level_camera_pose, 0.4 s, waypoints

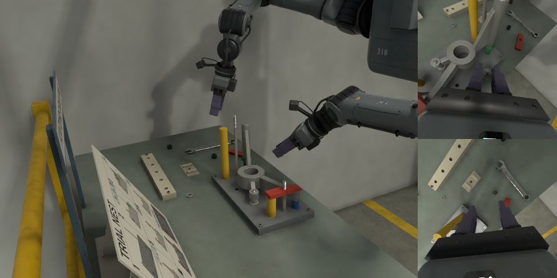R 0 383 1126, -26 96 5, 24 1 97, 50. L 185 465 949, -66 67 35, 48 0 88, 23. Camera 587, -3 40 92, 100 6 0
R500596532474596505524501597050 L546616487434567535548500588023

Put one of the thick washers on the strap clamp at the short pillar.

R511622542494600503559501580050 L546609458432567530540500591000
